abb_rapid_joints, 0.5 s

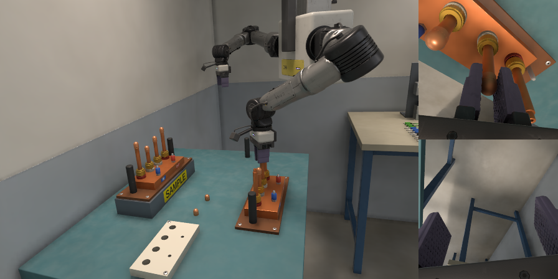R joints 5 102 -13 138 -87 76 -135, 308 -399 323, 0 0 -100, 0 -100 0, 94. L joints 89 66 -124 128 66 -63 -113, 352 315 146, 0 0 -100, 0 -100 0, 17. Torso joints 501. Base. Camera 675 1198 519, -16 -94 -30, -98 19 -8
T_ROB_R: MoveAbsJ [5.0,102.1,-12.6,137.6,-87.3,76.1,-134.6], vmax, fine, tool0;
T_ROB_R: g_MoveTo 94.0;
T_ROB_L: MoveAbsJ [89.1,66.2,-124.4,127.5,66.2,-62.8,-112.8], vmax, fine, tool0;
T_ROB_L: g_MoveTo 16.6;
Set_torso [500.6];
Set_base [0.0,0.0,0.0];

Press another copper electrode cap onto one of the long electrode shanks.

T_ROB_L: g_MoveTo 27.6;
Set_base [0.1,-0.1,0.0];
